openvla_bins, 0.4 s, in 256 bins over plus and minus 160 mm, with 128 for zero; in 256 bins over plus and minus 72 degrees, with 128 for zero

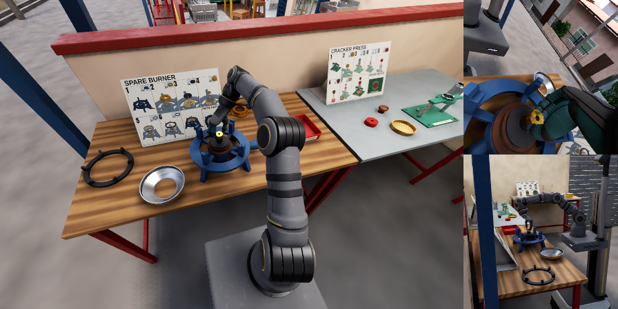R -50 -81 698, 0 64 77, -76 50 -41, 22, tips 13 21 104, 18 56 106, 3 55 105. Base. Camera 1456, 0 -64 -77

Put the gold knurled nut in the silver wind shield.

111 122 101 128 134 135 22 128 128 128 128 128 128 128 128 128 128 128 128
